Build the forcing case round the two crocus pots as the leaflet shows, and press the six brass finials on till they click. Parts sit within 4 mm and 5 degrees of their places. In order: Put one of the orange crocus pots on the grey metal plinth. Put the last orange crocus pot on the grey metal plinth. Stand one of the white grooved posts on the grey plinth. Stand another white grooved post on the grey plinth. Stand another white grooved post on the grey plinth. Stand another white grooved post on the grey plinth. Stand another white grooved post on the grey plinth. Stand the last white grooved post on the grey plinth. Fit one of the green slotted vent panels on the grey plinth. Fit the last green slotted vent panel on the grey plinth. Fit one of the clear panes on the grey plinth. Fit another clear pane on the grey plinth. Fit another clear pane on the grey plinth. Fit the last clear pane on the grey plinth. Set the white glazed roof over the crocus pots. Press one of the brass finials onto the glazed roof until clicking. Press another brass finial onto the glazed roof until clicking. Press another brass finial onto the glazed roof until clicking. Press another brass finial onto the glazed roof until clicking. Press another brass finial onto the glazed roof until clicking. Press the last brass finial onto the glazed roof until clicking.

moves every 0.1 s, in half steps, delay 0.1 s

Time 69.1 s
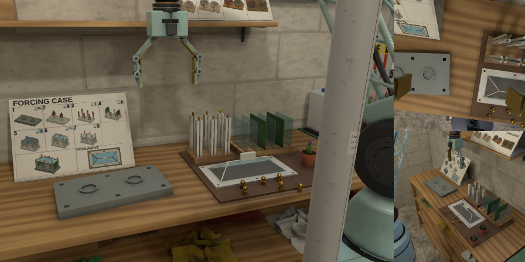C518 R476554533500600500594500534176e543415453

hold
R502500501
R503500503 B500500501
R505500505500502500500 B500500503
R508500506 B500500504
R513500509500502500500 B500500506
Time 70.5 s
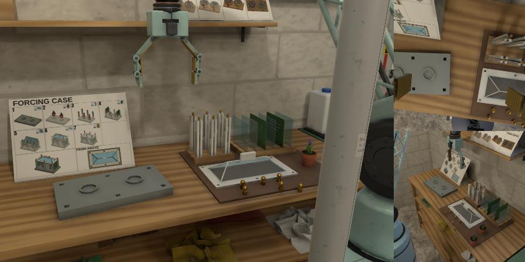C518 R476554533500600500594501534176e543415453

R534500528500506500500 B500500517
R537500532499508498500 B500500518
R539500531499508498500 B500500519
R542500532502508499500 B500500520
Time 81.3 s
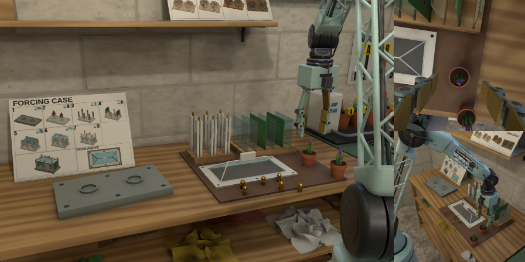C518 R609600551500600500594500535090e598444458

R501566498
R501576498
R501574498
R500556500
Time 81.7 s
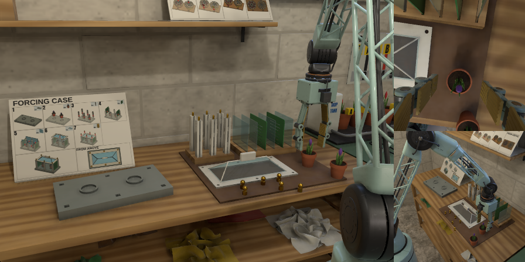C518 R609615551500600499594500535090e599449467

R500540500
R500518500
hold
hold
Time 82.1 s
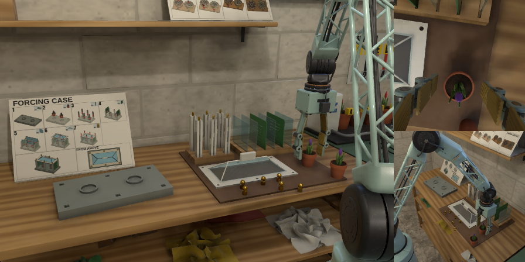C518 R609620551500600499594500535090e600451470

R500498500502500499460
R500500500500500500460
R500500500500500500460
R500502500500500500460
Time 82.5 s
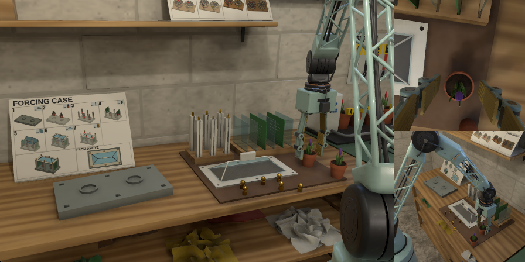C518 R609620551500600500594500535065e600450470

R499500498500500500460
R500500500500500500490
R500500500500500500490
R500500500500500500490
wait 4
R498486501
R496470499
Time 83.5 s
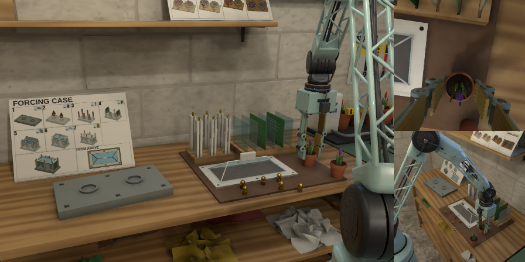C518 R609620551500600500594500535056e600450469

R488448495
R475434492
R452428484
R430436477
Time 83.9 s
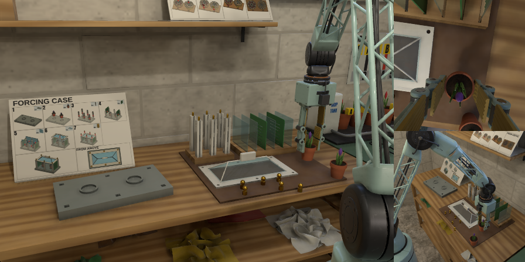C518 R605609550500600501594499534056e596445460

R409450470
R401460468
R396474465
R396480465
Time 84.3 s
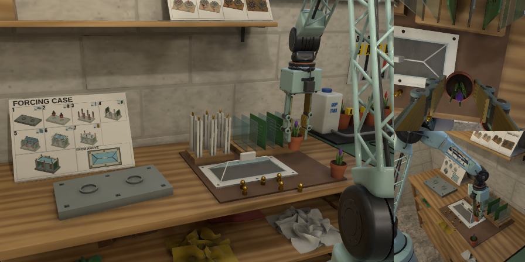C518 R586599544502600501594498534056e587440450

R393486464
R393490464
R392494466
R392496466
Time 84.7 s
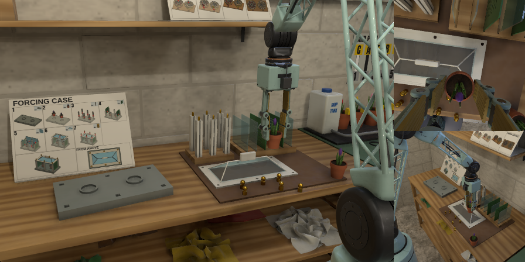C518 R565596536502600501594497534056e579438444

R391496464
R391498464
R391498464
R391498464
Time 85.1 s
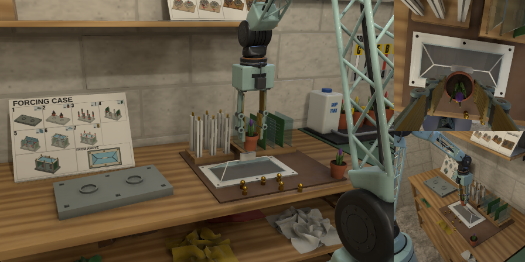C518 R542595529502600501594497534056e571438441

R391498464
R392500466
R390500467
R390500467
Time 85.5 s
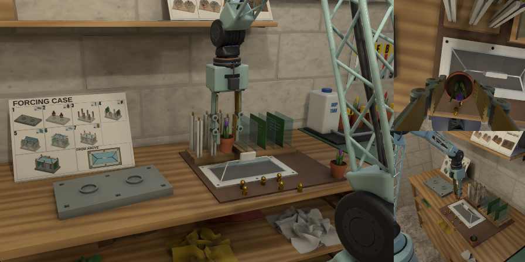C518 R520595522502600501594497534056e562439439

R390500467
R390502467
R392502466
R392502466
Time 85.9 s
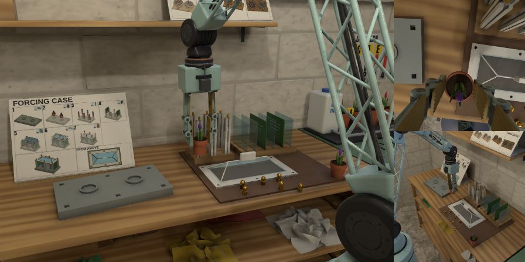C518 R497595515502600501594498534056e552441438

R390502469
R390502469
R392502468
R390504469
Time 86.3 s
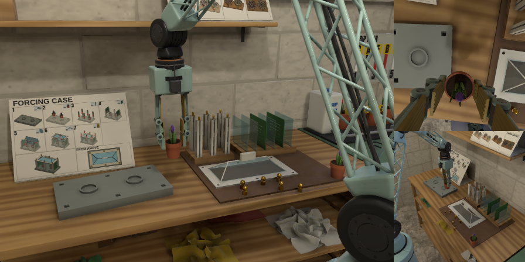C518 R475595509502600501594498534056e540445438

R390504469
R390506467
R390508467
R390512467
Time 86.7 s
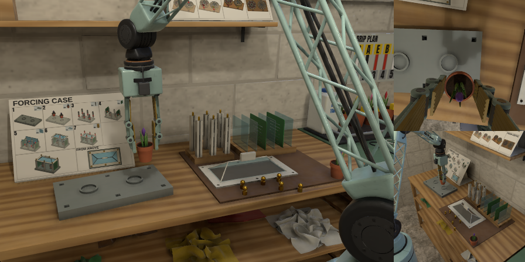C518 R452595502502600500594498534056e527450438

R392514468
R392518468
R395526470
R401536470
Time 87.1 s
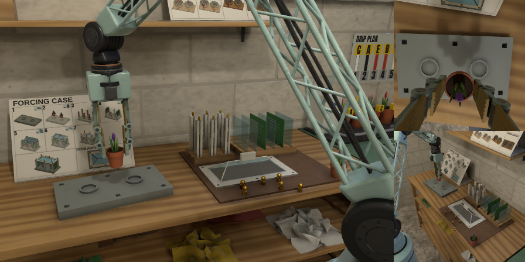C518 R430598495502600500594498534056e513457438

R419546476
R442552482
R467546492500500506500
R487536499
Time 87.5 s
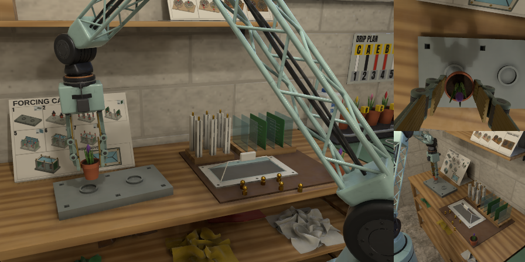C518 R415607490502600500594498534056e502464439

R498520501
R501508502
hold
hold
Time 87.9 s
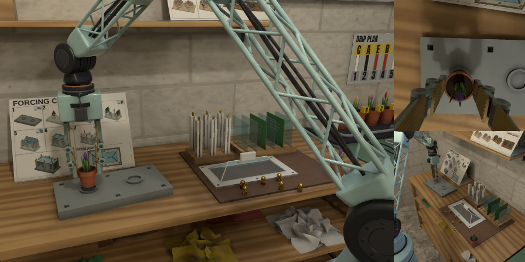C518 R414611490500600500594500534056e502465440

hold
R500502500
R499506498
R498510499
R498510499
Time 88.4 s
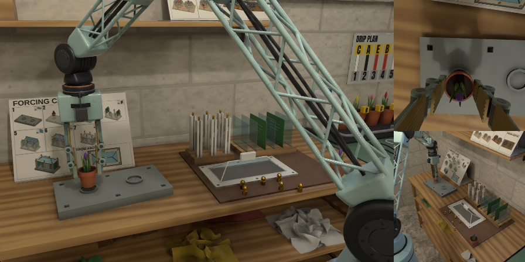C518 R414612490500600500594500534056e501465440

R500510500
R502510499
R500512500
R500510500
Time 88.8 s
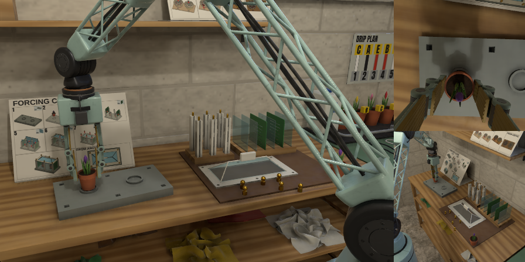C518 R414614490500600500594500534056e500466440

R500510500
hold
hold
R500500500
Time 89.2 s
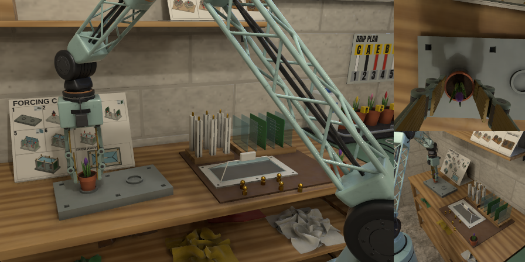C518 R414615490500600500594500534056e500466440

hold
hold
hold
R500500500500500500533
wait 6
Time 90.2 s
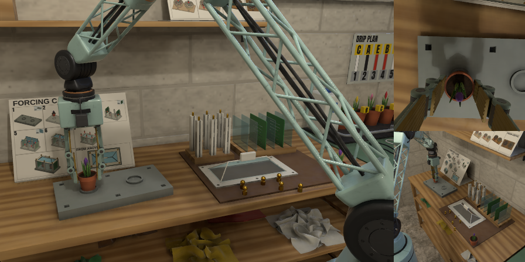C518 R414615490500600500594500534065e500466440

hold
hold
hold
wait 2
R500490500
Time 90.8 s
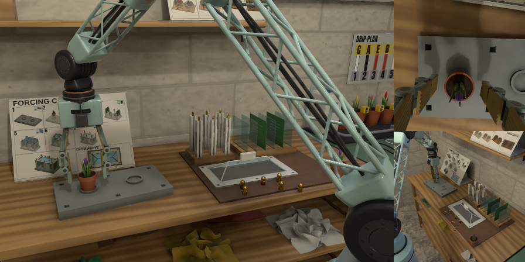C518 R414615490500600500594500534089e500466440

R500474500499500498500
R504446499
R506424500
R518406504
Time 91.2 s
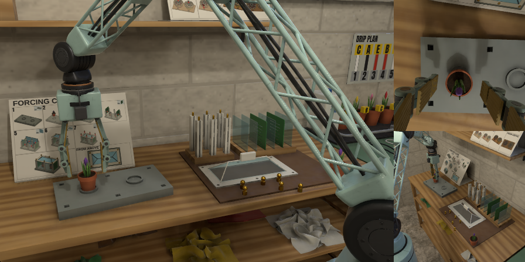C518 R415605490500600500594500534089e504463438

R531402506
R552412509
R570428513
R589454516
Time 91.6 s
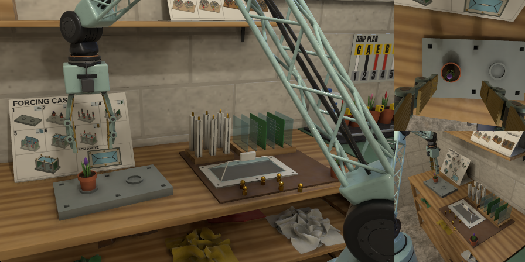C518 R425587492500600500594500534089e516454434

R604472518
R613486520
R613494520
R610498519
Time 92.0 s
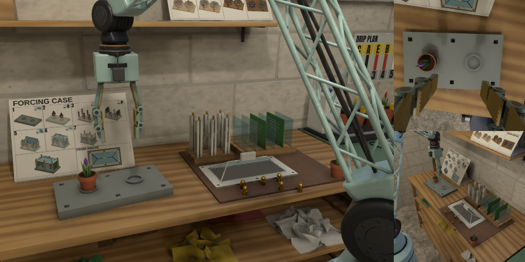C518 R447583496499600500594501534089e532446432

R612502518
R613504520
R613504520
R613504520
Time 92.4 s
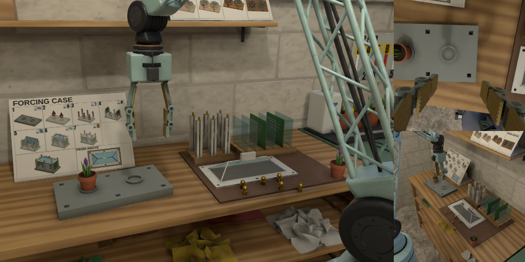C518 R470584499498600500594502535089e546440430

R612504518
R613504520
R613504520
R615504519
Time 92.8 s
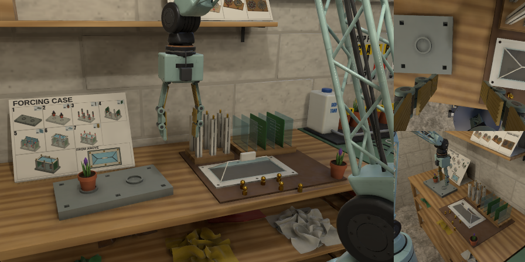C518 R493584503498600499594502535089e558436427

R612504518
R612504518
R613504520
R613504520
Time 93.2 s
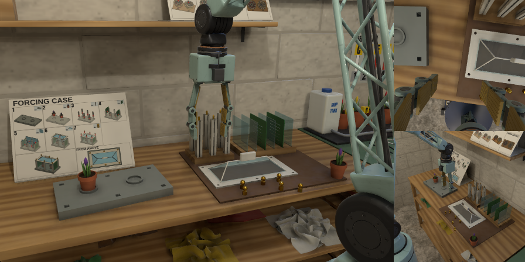C518 R516585507498600499594502535089e568434424

R613504520
R612506518
R612504518
R613506520
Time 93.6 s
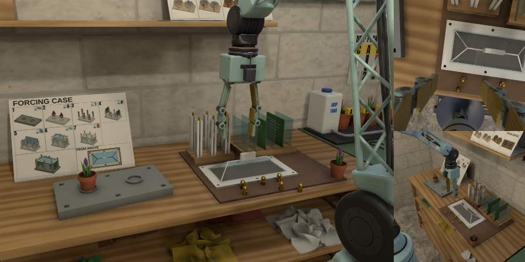C518 R539586511498600499594502535089e577432422

R613504520
R613504520
R615504519
R613504520
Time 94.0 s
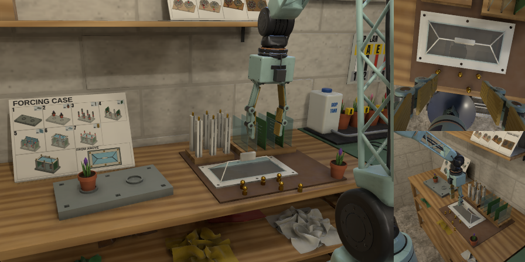C518 R562587515498600499594503535089e584432422

R613504520
R613504520
R613506520
R613506522
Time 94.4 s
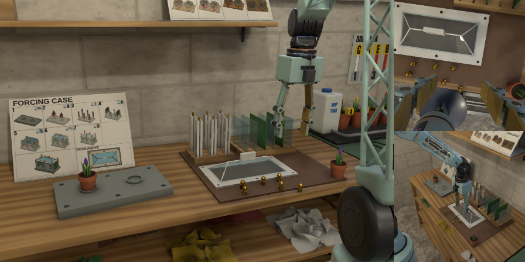C518 R585587519498600499594503535089e590432424

R613506522
R613506522
R611510520
R611516520
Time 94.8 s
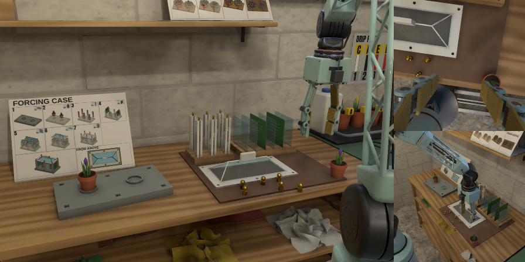C518 R608589523498600499594502535089e597434429

R605524520
R583536517
R557544514
R529542509
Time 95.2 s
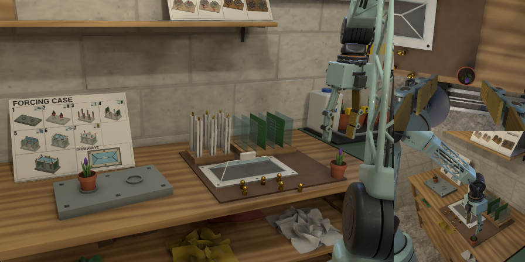C518 R626595526498600499594502534089e604437438

R513534503
R502518501
hold
R500500500
